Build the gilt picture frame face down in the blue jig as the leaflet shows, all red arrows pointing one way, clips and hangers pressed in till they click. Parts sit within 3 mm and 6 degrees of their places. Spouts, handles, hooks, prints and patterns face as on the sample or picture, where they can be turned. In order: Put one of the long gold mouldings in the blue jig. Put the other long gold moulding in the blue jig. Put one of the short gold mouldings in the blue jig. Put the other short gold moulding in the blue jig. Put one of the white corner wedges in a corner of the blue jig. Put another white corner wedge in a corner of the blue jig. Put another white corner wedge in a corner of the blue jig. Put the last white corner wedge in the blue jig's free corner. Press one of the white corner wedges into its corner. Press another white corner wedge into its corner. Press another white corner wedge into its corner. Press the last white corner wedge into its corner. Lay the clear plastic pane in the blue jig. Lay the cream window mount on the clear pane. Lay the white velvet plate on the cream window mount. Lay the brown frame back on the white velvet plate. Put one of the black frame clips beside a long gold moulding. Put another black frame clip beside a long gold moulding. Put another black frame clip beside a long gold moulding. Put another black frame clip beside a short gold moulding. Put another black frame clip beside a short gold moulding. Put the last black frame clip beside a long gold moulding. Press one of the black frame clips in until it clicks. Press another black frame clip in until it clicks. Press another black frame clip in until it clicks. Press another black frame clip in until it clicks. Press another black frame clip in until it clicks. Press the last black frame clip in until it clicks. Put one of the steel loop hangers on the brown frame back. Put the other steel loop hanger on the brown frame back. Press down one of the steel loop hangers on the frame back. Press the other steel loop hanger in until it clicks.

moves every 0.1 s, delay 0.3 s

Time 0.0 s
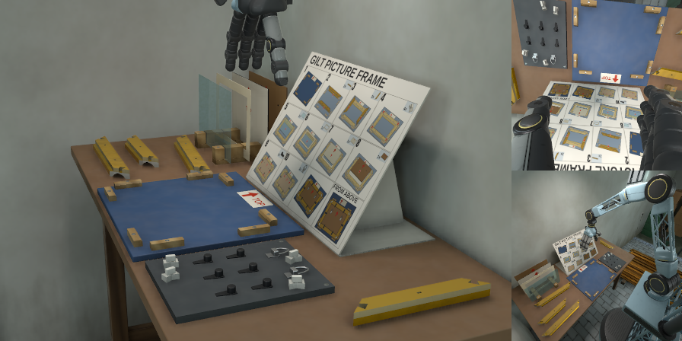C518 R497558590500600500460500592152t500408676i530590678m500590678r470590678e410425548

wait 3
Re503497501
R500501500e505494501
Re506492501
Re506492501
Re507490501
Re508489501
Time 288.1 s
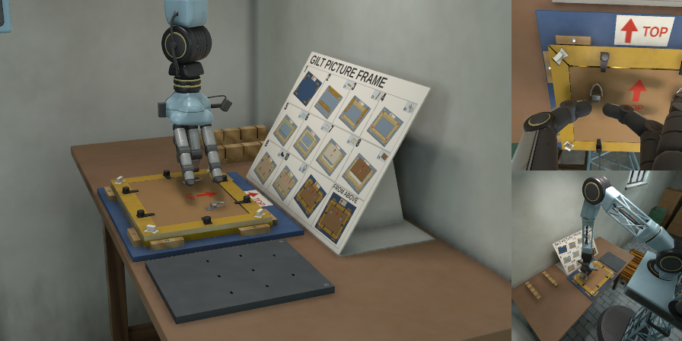C518 R456619616498600500535501407014t500481666i530626656m500519664r470626656e449434611

Rt500506499m500494501
Rt500503500m500494501
Rt500503500m500494501
Rt500503500m500494501
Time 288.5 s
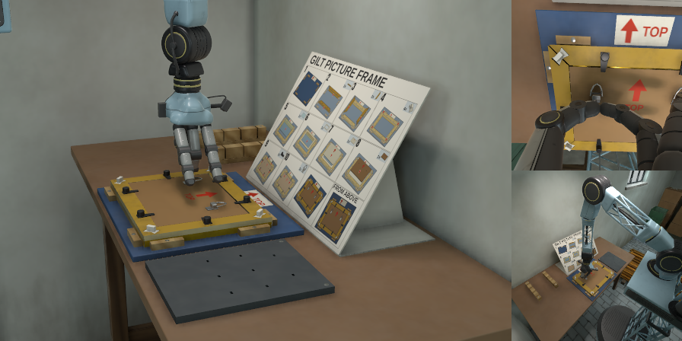C518 R456619616498600500536501407000t500494665i530627655m500514666r470626656e449434611

R500498499m500494501
R502492494t500503499m500494501
R505487487t500503500m500494501
R512487471t500501501m500494501
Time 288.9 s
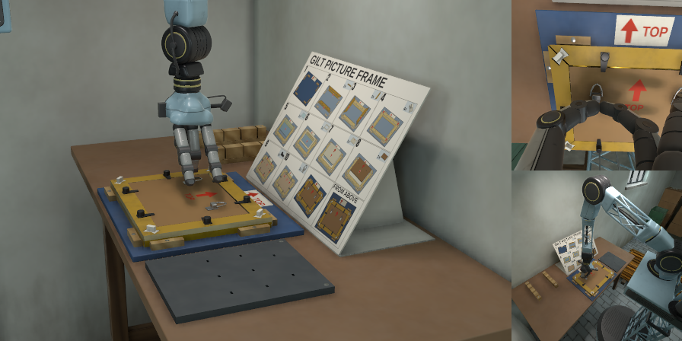C518 R456619616498600500536501407000t500493668i530627655m500513670r470626656e449434611

R519491456500499499500t500499503m500494501
R523494446t500498504m500494501
R524494444t500498504m500494501
R522494446t500498502m500495500
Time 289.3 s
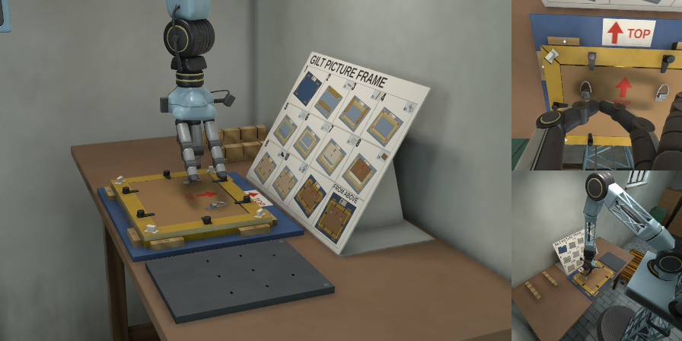C518 R459614608498600500536500407000t500492671i530627655m500512674r470626656e450430607

R520495451500499499500
R516501462
R510506475
R504506490
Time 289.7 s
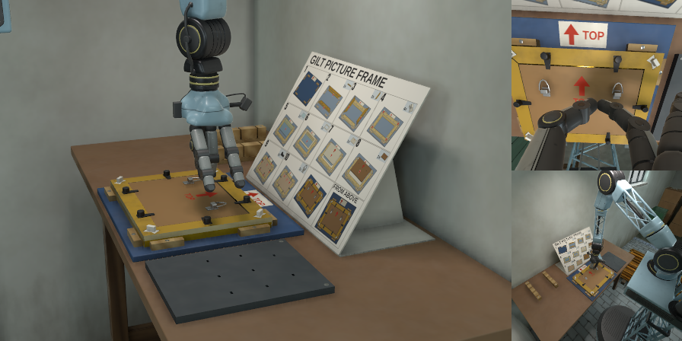C518 R469612586499600500537500407000t500489675i530627655m500510677r470626656e459427585

Rt500501500
hold
hold
hold
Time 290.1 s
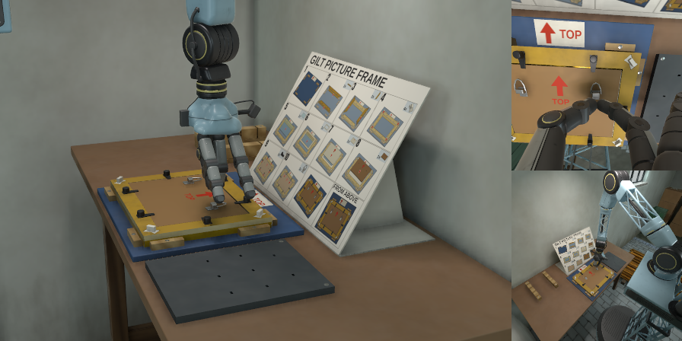C518 R472613577499600500537500407000t500489675i530627655m500509677r470626656e463428574

hold
R500500501
hold
hold
hold
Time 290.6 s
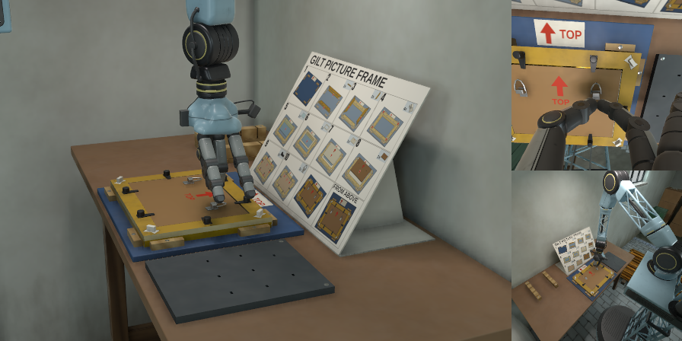C518 R472613577500600500537500407000t500489675i530627655m500509677r470626656e463428574

R499508500
R499515500
R500517500
R500513500
R499509501500502500500
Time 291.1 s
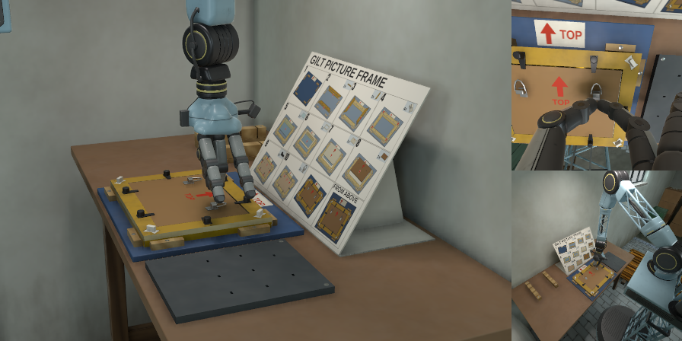C518 R472614578500600500537500407000t500489675i530627655m500509677r470626656e464429574

R500507500500504500500
R501507500
R500510500m500495498
R500512501m500493498
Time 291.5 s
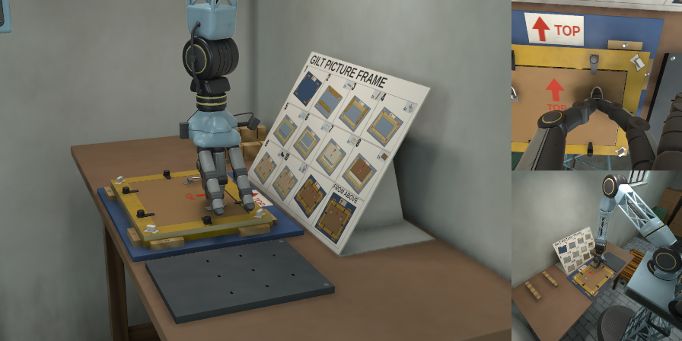C518 R472620578499600500536500407000t500489675i530627655m500509677r470626656e467435572

R500515501500501500500m500492499
Rm500494500
Rt500502501
hold
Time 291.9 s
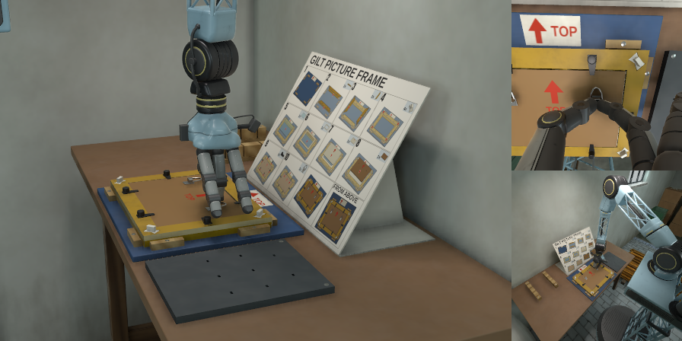C518 R472621578500600500534500406000t500489675i530627655m500509675r470626656e468436571

Rt500503502
R500513501t500504502
R500503500
R499492503
R492484520500499500500t500499499m500497499
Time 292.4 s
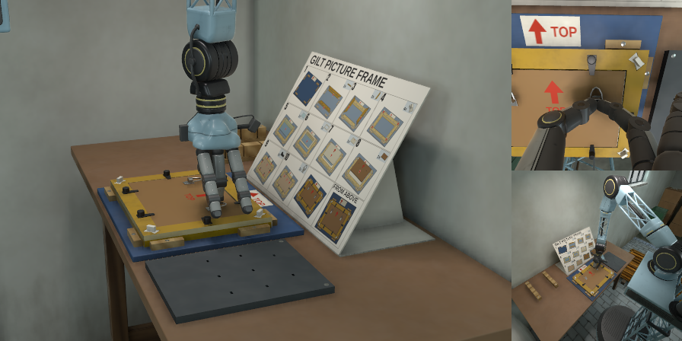C518 R472621578500600500534500406000t500489675i530627655m500509675r470626656e468436570

R484479539500498500500
R478483554499498500500
R477490559499498500500
R478494557500497500500t500501499
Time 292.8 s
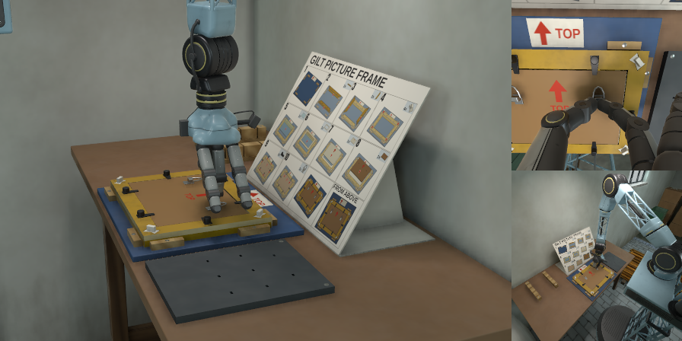C518 R471618581500600500534501406000t500490677i530627655m500510678r470626656e466433573

R480495550
R483498542500498500500
R487504533
R492507520
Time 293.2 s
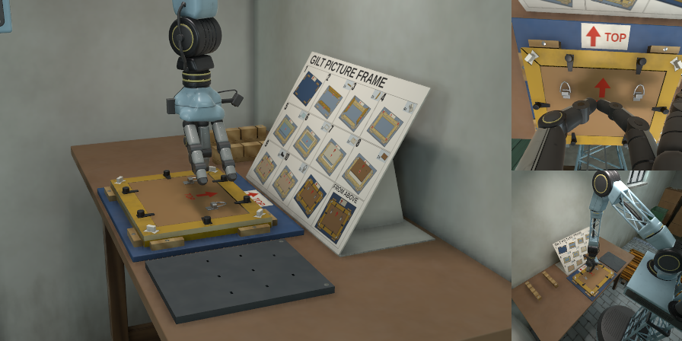C518 R462612603500600500537500407000t500488676i530627655m500509677r470626656e454428597

R497505507
hold
hold
hold
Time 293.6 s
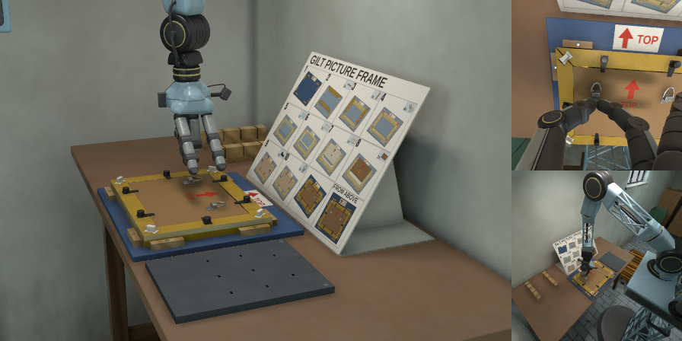C518 R456613617500600499539500408000t500488676i530627655m500509677r470626656e445429612

R501507499
R501514498500499500500
R502516499
R502513499
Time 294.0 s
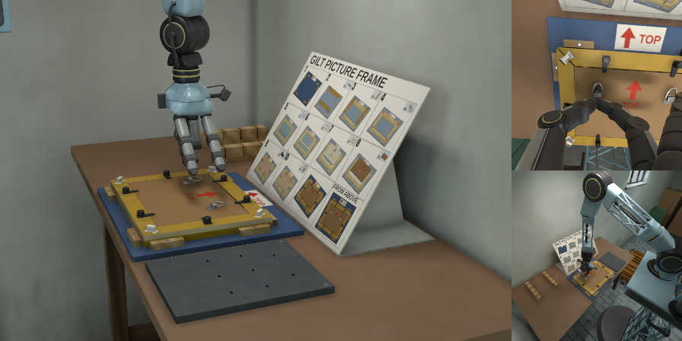C518 R456614617500600500539500408000t500488676i530627655m500509677r470626656e445429612

R500509500
R499507499
R500507500
R500510500m500497498
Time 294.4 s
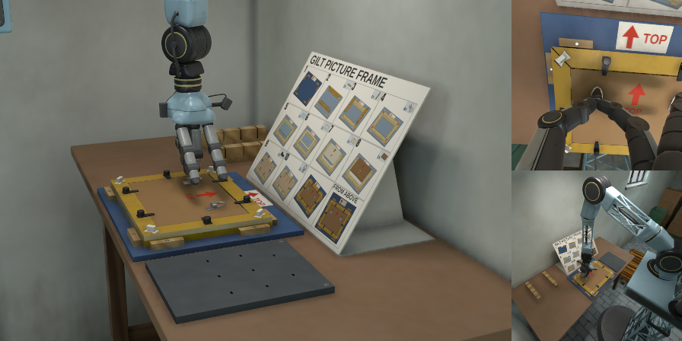C518 R457619617500600499539500408000t500488676i530627655m500509677r470626656e450434610

R499512500m500495498
R500514500t500503499m500493499
R500514500500500501500t500504499m500494500
Rt500506499
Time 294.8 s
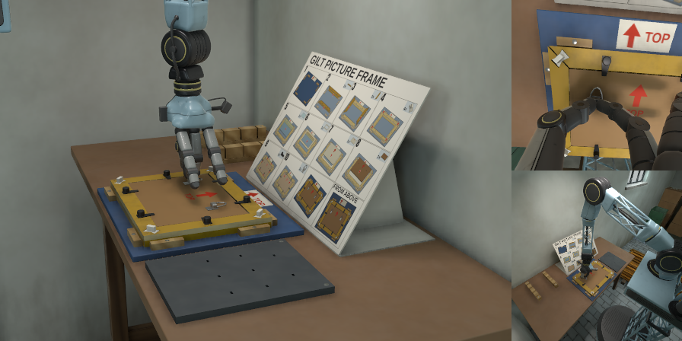C518 R457621616500600500539500408000t500488675i530627655m500508675r470626656e452436609

Rt500507499
Rt500509499
R499512500t500510499
R500504500
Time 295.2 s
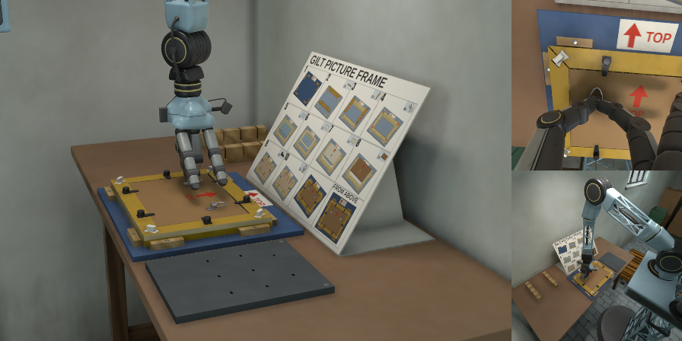C518 R457621616500600501539501408000t500488675i530627655m500508675r470626656e453436607

R500495499
R500486499t500500498m500496499
R499480499
R499484500m500496498
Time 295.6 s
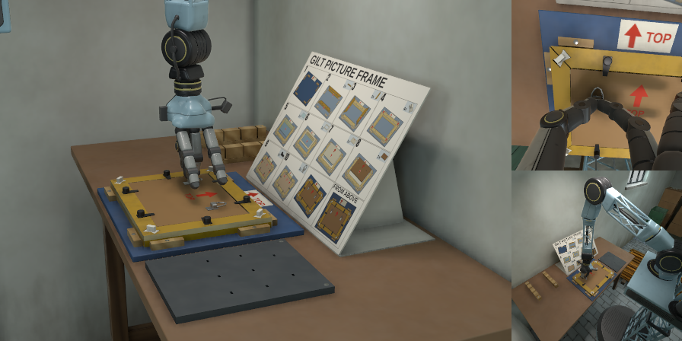C518 R457620617499600500540501408000t500490676i530627655m500509676r470626656e452436608

hold
hold
hold
R499489499t500484501i500498502m500520502r500499501
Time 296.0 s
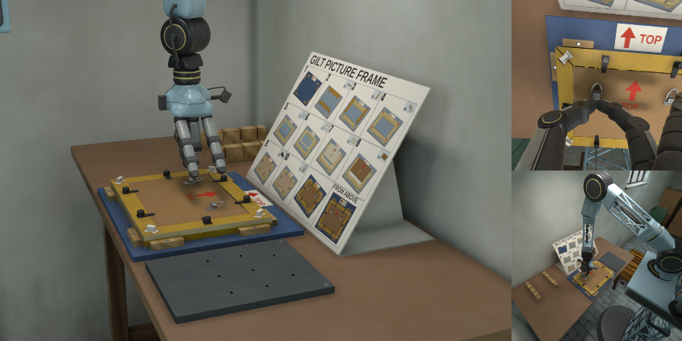C518 R457614616499600500539500408000t500488675i530627655m500508676r470626656e447430611

R497478499t500464501m500537502
R494467497t500473499m500534500
R489462496t500478498
R488459495t500489498
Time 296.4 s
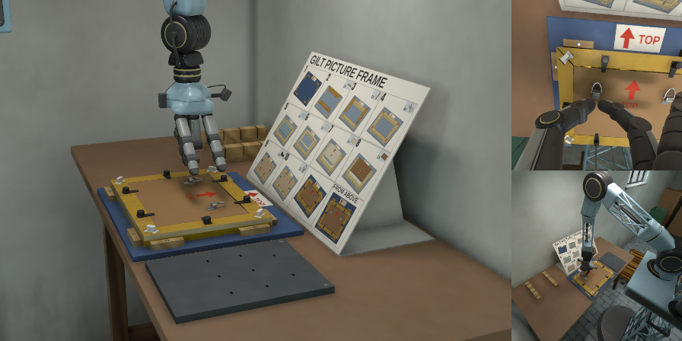C518 R457612616499600500539500408013t500481676i530626656m500518677r470626656e445429612

R487460495
R489466496
R492474497
R495486498
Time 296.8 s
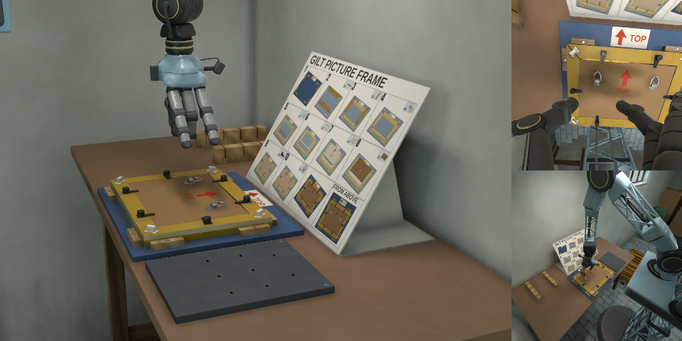C518 R453596615500600500539500408067t500454675i530625657m500545677r470625657e433415613

hold
hold
R501501500500500500500
hold
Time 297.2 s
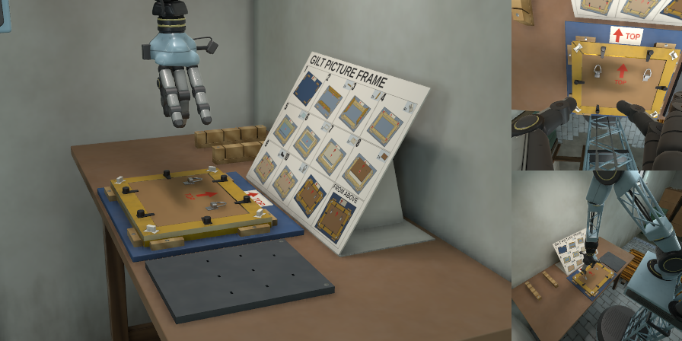C518 R450587613500600500539500408070t500452675i530625657m500546677r470625657e422405614

hold
hold
hold
hold
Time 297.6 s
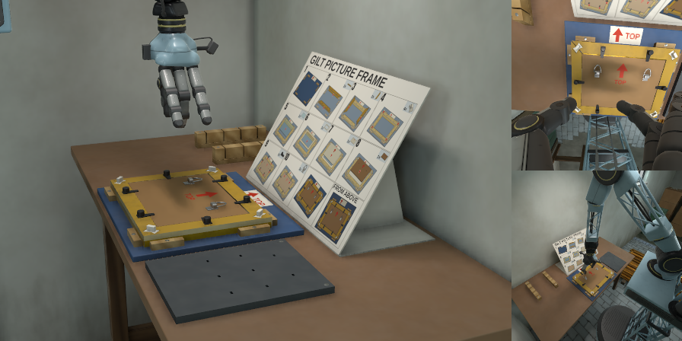C518 R450587613500600500539500408070t500452675i530625657m500546677r470625657e422405615

hold
hold
hold
hold
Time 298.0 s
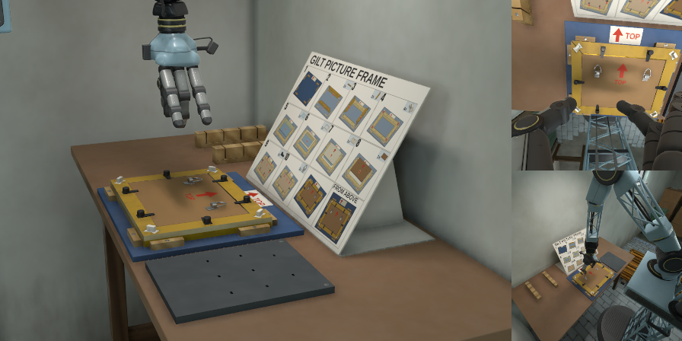C518 R450587614500600500539500408070t500452675i530625657m500546677r470625657e422405615

hold
hold
hold
hold
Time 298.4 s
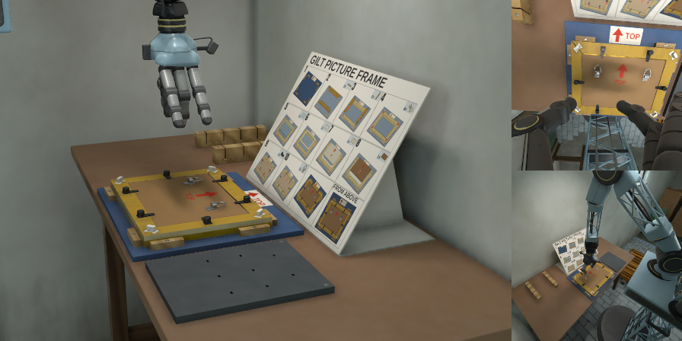C518 R450587614500600500539500408070t500452675i530625657m500546677r470625657e422405615

done
